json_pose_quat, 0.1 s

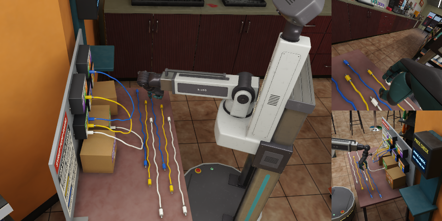R 542 -85 941, 24 -14 -96, -76 -64 -9, 23, tips 15 28 122, 23 66 123, 6 67 123, -9 32 78, -19 32 70. Base. Camera 135 1270 2095, 17 -73 -66, -96 -29 6
{"arm": {"position": [0.542, -0.085, 0.941], "rotation": [0.014, 0.896, -0.422, 0.138], "gripper": 0.023, "thumb": [0.015, 0.028, 0.122], "index": [0.023, 0.066, 0.123], "middle": [0.006, 0.067, 0.123], "ring": [-0.009, 0.032, 0.078], "little": [-0.019, 0.032, 0.070]}, "base": [0.000, 0.000, 0.000]}

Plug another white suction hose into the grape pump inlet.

{"arm": {"position": [0.542, -0.086, 0.941], "rotation": [0.013, 0.896, -0.422, 0.138], "little": [-0.017, 0.032, 0.071]}, "base": [-0.012, 0.036, 0.000]}
